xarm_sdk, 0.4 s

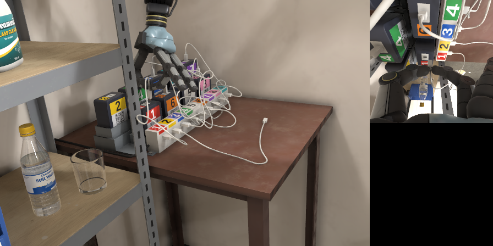R 773 -99 163, 3 36 -93, -99 11 1, 4, tips 0 -17 158, 30 126 156, 0 10 162, -30 125 156. Base. Camera 191 822 484, 43 -82 -37, -90 -43 -9
arm.set_servo_cartesian([772.5, -99.5, 163.0, 179.5, 20.9, -96.6])
arm.set_gripper_position(21)
arm.move_thumb(0.0, -17.0, 158.2)
arm.move_index(30.3, 126.2, 155.5)
arm.move_middle(0.0, 10.1, 161.6)
arm.move_ring(-30.3, 125.4, 156.1)
base.move(0.0, 0.0, 0.0)

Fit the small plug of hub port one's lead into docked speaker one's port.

arm.set_servo_cartesian([788.9, -97.9, 155.3, 176.6, 17.1, -96.8])
arm.set_gripper_position(0)
arm.move_thumb(0.0, -3.2, 149.8)
arm.move_index(30.3, 126.5, 155.3)
arm.move_middle(0.0, -13.8, 145.0)
arm.move_ring(-30.3, 125.9, 156.5)
base.move(0.1, 0.0, 0.0)
